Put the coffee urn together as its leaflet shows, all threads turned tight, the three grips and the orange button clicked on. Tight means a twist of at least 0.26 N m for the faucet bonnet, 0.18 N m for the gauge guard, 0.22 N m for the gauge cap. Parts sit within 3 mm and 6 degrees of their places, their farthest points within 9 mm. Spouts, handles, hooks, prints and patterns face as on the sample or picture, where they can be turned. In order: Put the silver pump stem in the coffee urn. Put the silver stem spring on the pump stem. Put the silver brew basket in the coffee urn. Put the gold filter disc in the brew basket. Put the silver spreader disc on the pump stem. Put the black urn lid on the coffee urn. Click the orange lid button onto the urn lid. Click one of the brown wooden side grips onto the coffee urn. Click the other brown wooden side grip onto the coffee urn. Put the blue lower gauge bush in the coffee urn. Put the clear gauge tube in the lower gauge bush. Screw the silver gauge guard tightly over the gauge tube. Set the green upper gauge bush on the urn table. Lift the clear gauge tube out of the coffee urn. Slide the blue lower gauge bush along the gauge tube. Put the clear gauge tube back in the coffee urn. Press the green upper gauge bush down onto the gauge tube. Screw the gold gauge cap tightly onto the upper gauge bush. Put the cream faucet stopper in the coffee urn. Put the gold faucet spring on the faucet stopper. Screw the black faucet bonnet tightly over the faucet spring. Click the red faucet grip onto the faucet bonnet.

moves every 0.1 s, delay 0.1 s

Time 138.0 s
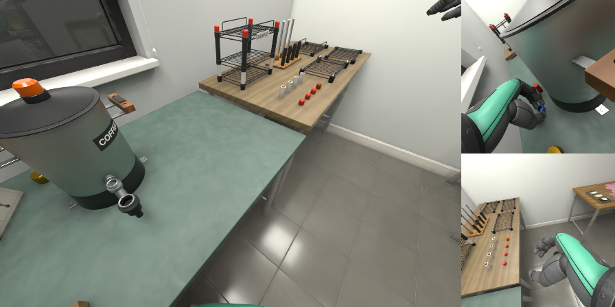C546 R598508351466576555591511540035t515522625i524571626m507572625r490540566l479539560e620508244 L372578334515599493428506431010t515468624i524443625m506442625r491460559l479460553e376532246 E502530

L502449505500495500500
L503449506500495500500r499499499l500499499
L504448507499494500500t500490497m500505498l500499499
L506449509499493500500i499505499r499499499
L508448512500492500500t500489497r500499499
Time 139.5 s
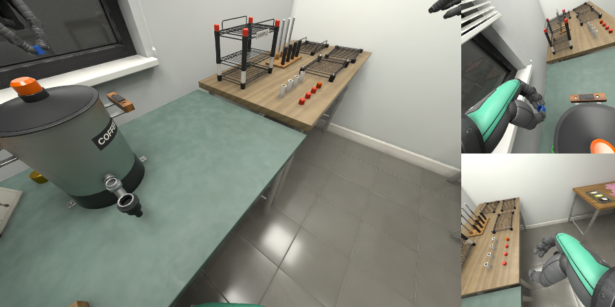C546 R598507351466576555591511540035t515522625i524571626m507572625r490540566l479539560e620508243 L396523354516599502480505402010t515467624i524443625m506442625r490457556l478458551e382514255 E502530

hold
hold
hold
hold
B500497504
B501491512
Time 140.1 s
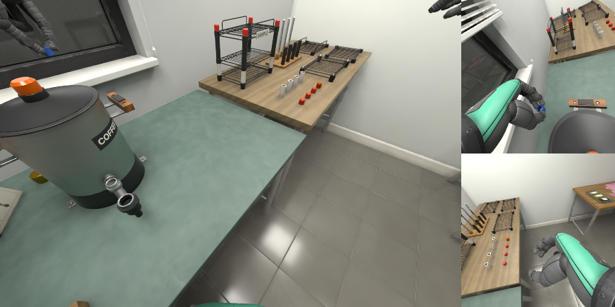C546 R598507351466576555591511540035t515522625i524571626m507572625r490540566l479539560e620508243 L399524354516599503483506402009t515467624i524443625m506442625r490457556l478458551e382515254 E502530

B503484522
B504477531
B505471540
B506465549
B508459557
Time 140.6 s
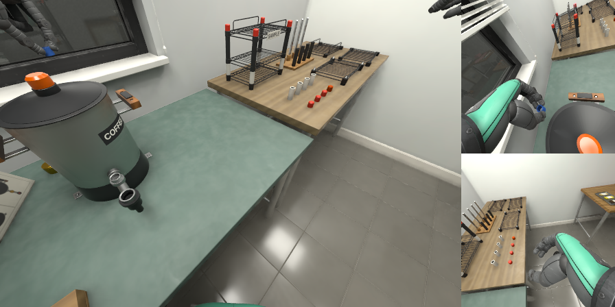C546 R598507351467576555591511540035t515522625i524571626m507572625r490540566l479539560e620508243 L399524354516599503483506402009t515467624i524443625m506442625r490457556l478458551e382515254 E502530

B509454563
B511450569
B512446575
B513443580
B513440584
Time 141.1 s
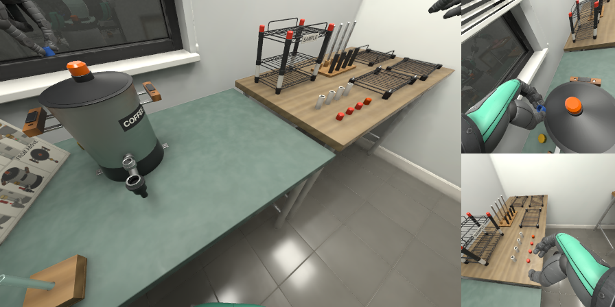C546 R598507351466576555591511540035t515522625i524571626m507572625r490540566l479539560e620508244 L399524354516599503483506402009t515467624i524443625m506442625r490457556l478458551e382515254 E502530

B514438586
B514437588
B514437589
B514437589
B514437587
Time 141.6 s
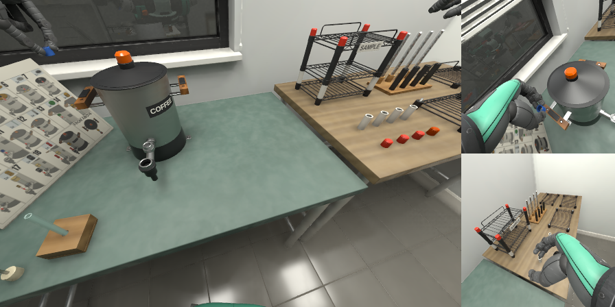C546 R598507351466576555591511540035t515522625i524571626m507572625r490540566l479539560e620508244 L399524354516599503483506402009t515467624i524443625m506442625r490457556l478458551e381515254 E502530

B514439584
B513442581
B512445577
B510449571
B509453565
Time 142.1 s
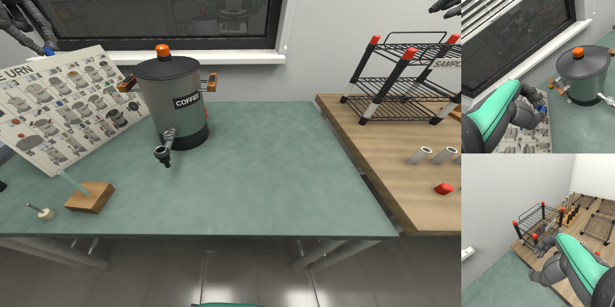C546 R598507351466576555591511540035t515522625i524571626m507572625r490540566l479539560e619508244 L399524354516599503483506402009t515467624i524443625m506442625r490457556l478458551e381515254 E502530

B508459558
B507464551
B506469543
B505475534
B503482525
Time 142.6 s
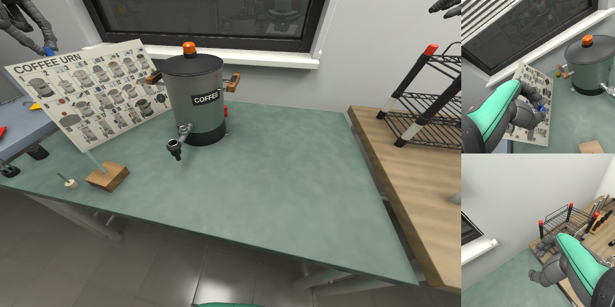C546 R598507351466576555591511540035t515522625i524571626m507572625r490540566l479539560e620508243 L399524354516599503483506402009t515467624i524443625m506442625r490457556l478458551e381515254 E502530

B501489515
hold
hold
hold
hold
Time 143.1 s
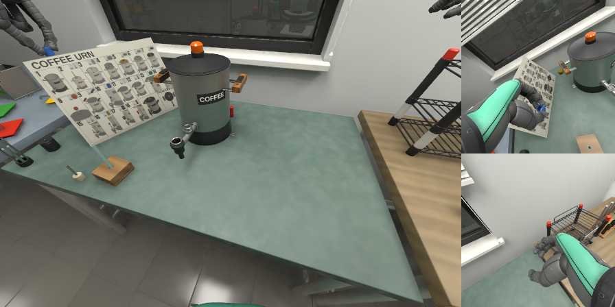C546 R598507351466576555591511540035t515522625i524571626m507572625r490540566l479539560e620508244 L399524354516599503483506402009t515467624i524443625m506442625r490457556l478458551e381515254 E502530

hold
hold
hold
hold
L512507500500496500500
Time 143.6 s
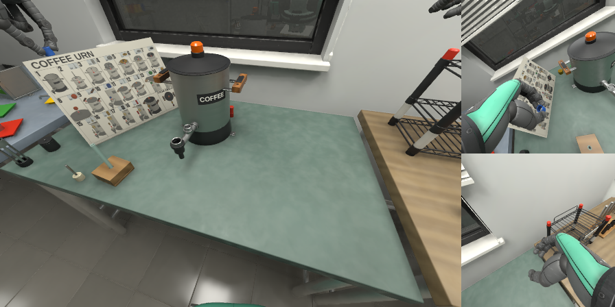C546 R598507351466576555591511540035t515522625i524571626m507572625r490540566l479539560e620508243 L399524354516599503483506402009t515467624i524443625m506442625r490457556l478458551e382515254 E502530

L526516500500492500500
L539525498500487500500
L545529497500483500500
L548531495500481500500
L549532495499480500500
